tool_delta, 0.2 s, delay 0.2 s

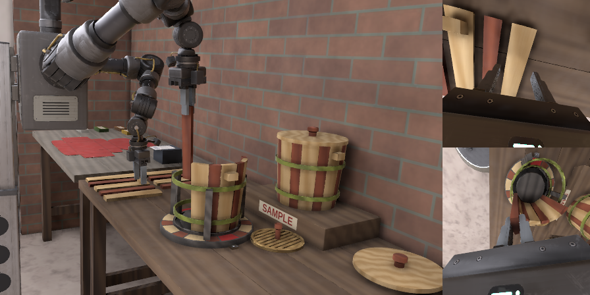R -87 141 1224, 4 100 6, 59 -7 81, 14. L -287 460 1596, 6 100 4, 52 0 -85, 62. Base. Camera 1311, 1 20 98, 100 -6 0

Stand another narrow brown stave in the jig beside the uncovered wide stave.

R495498563500500500486 L500500500 B500500500
